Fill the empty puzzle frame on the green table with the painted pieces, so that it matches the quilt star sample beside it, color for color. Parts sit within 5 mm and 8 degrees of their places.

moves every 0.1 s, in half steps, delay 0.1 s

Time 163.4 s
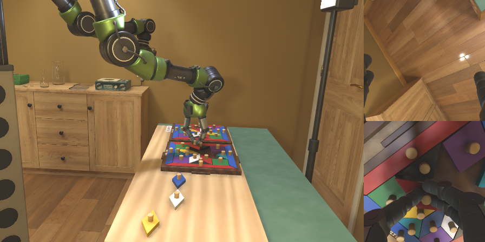C515 R517591528508599492584489448003t500490645i512506646m488514646e453508486 L463543665534588534438548438126t500575645i512426647m488426647e394488596

hold
R497498499
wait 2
R497500499509496489500
R494500495526490469500
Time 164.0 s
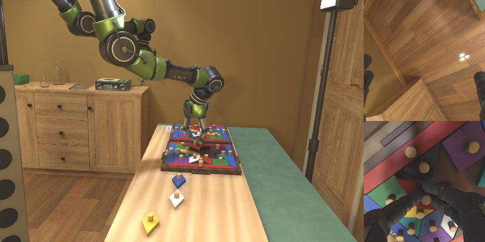C515 R517591528508599492584489448003t500490645i512506646m488514646e453508486 L463543665534588534438548438126t500575645i512426647m488426647e394488596

R492500494530488463500
R492498494521492474500
R497500497
R500506500
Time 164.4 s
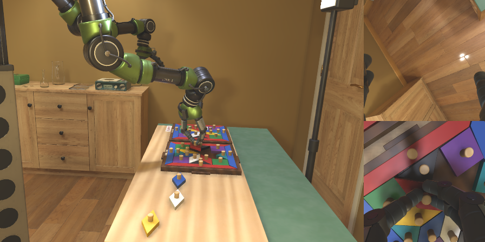C515 R516591528525597507585482450003t500490645i512506646m488514646e442511479 L463543665534588534438548438126t500575645i512426647m488426647e394488596

R500512500
R500512500
R497512499
R495510497
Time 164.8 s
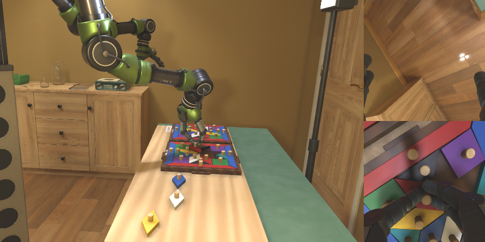C515 R517592528526596508585481450003t500490645i512506646m488514646e442511479 L463543665534588534438548438126t500575645i512426647m488426647e394488596

R495508497
R495504497
R497502499
hold
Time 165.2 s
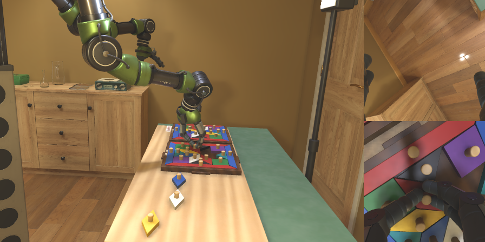C515 R516594528526596508585481450003t500490645i512506646m488514646e442511479 L462543665534588534438548438126t500575645i512426647m488426647e394488596

hold
hold
hold
Rt500501500m500497499
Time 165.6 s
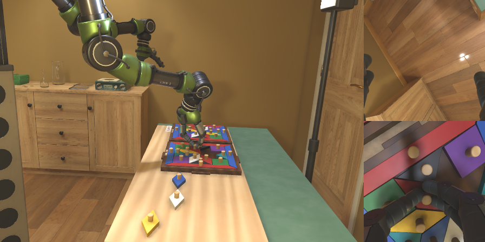C515 R516594528526596508585481450003t500490645i512506646m488514646e442511479 L463543665534588534438548438126t500575645i512426647m488426647e394488596

R497498499502502499500t500500501m500499500
R497498499502504499500t500498500i500502500m500502500
R497496499t500497500i500503500m500503500
R497490499t500496499i500505500m500504499
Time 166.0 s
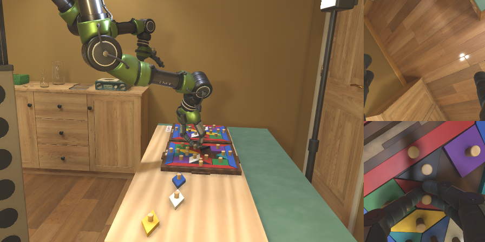C515 R516594528526596508584481449004t500489646i512506646m488515647e441511479 L463543665534588534438548438126t500575645i512426647m488426647e394488596

R499482498t500492500i500511501m500508500
R499470498t500492500i500511500m500505500
R499460496499502503500i500509500m500502500
R497458482496506508500m500499500
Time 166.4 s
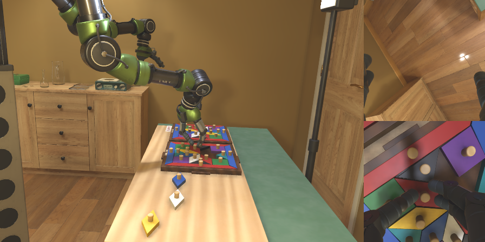C515 R516592528526596508584481449019t500482645i512515646m488521647e441511479 L463543665534588534438548438126t500575645i512426647m488426647e394488596

R494464462492510513500
R489478424489524518500
R485490392488536521500
R482498369488546521500
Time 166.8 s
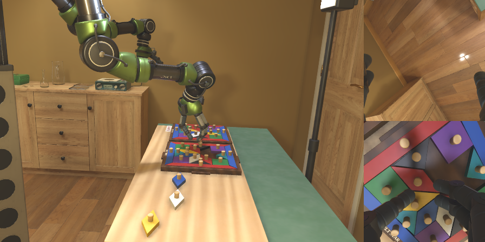C515 R515585521520598503581485444023t500479645i512520646m488520647e440512478 L463543665534588534438548438126t500575645i512426647m488426647e394488596

R480500362489548520500
R480498362492546513500
R477500360496546508500
R477500360496546501500
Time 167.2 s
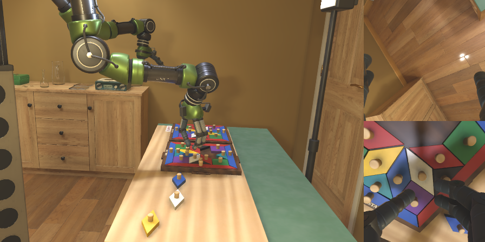C515 R512585497507599493564490424024t500479645i512520646m488520647e435512474 L463543665534588534438548438126t500575645i512426647m488426647e394488596

R475500361498546501500
R475498361497544499500
R477498360497544499500
R477500358498546501500
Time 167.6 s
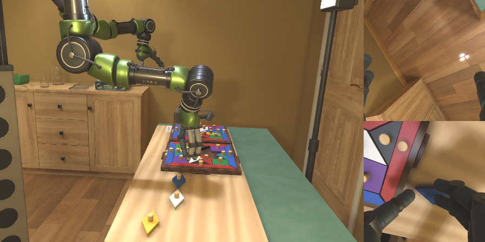C515 R508585473504600491540490409024t500479645i512520646m488520647e428513472 L463543665534588534438548438126t500575645i512426647m488426647e394488596

R477502360498544501500
R479508372498540501500
R482514388497536499500
R486520416497528499500
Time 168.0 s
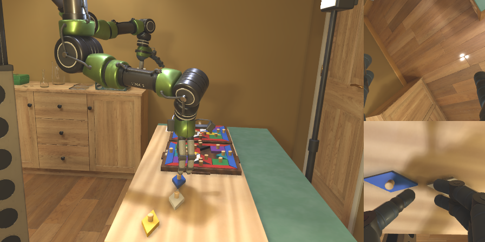C515 R503586448501600491515491402024t500479645i512520646m488520647e428513472 L463543665534588534438548438126t500575645i512426647m488426647e394488596

R490520442497518499500
R494514468
R496506487498504501500
hold
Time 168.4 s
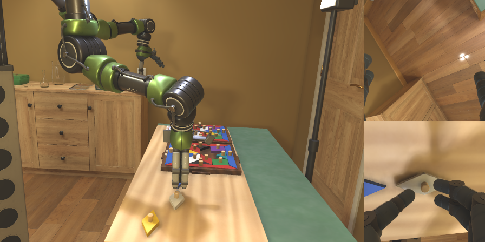C515 R501589436500599490501490401024t500479645i512520646m488520647e431513470 L463543665534588534438548438126t500575645i512426647m488426647e394488596

hold
hold
R500518500t500505500i500496500m500495500
R501534502502500499500
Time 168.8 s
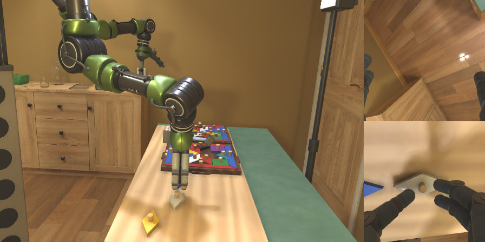C515 R501590436500599489500489401024t500479645i512520646m488520647e431513470 L463543665534588534438548438126t500575645i512426647m488426647e394488596

R501538502t500505500m500495500
R500530500t500505500i500496500m500495500
R498518501t500505500i500496500m500495500
Rt500505500i500496500m500495500
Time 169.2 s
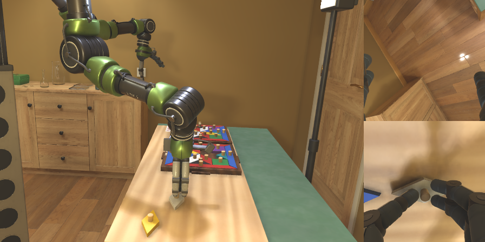C515 R502595436500600490500490400013t500485645i512516646m488515647e433512469 L463543665534588534438548438126t500575645i512426647m488426647e394488596

Rt500505500i500496500m500495500
Rt500499500i500496501m500500499
Ri500496500m500500499
Ri500495500
